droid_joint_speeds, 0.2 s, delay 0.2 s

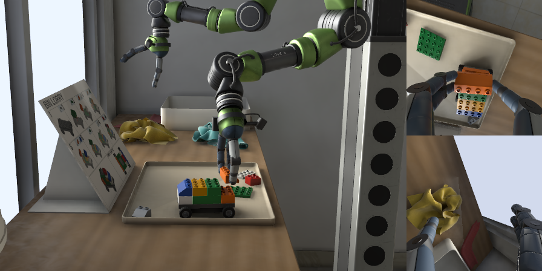R joints 18 17 83 6 -106 -4, 624 -369 253, 58 -5 -81, 78 -25 57, 126, tips 0 -75 146, 12 74 147, -12 74 147. L joints 24 -15 94 -39 -73 -94, 317 395 98, 0 -2 -100, -17 98 -2, 57, tips 0 36 145, 12 -38 146, -12 -37 147. Torso joints 815. Base. Camera 360 1599 453, 2 -98 -22, -100 -2 1

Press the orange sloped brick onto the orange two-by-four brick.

[0.00, 0.00, 0.00, 0.00, 0.00, 0.00, 0.00, 0.000, 0.000, 0.000, 0.000, 0.000, 0.000, 0.000, 0.000, 0.000, 0.00, 0.00, 0.00, 0.00, 0.00, 0.00, 0.67, 0.000, 0.000, 0.000, 0.000, 0.000, 0.000, 0.000, 0.000, 0.000, 0.000, 0.000, 0.000, 0.00]
